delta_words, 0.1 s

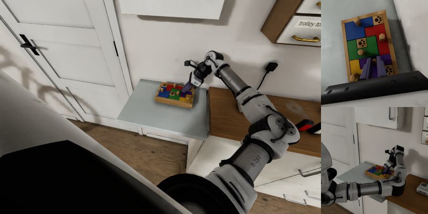R 143 465 555, -45 89 11, 24 0 97, 14. Camera 522, 0 75 67, 100 0 0

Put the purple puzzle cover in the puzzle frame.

R down 1 open 15
